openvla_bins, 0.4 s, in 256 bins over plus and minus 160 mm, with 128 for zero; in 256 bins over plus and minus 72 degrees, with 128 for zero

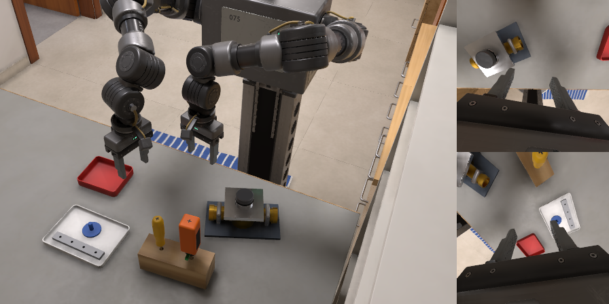R -239 34 1153, -3 73 68, -62 52 -59, 64. L -72 4 1268, -3 73 68, -80 -43 43, 68. Base. Camera 1094, 3 -73 -69

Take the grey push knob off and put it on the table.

127 132 127 128 128 128 149 128 132 127 128 128 128 157 128 128 149
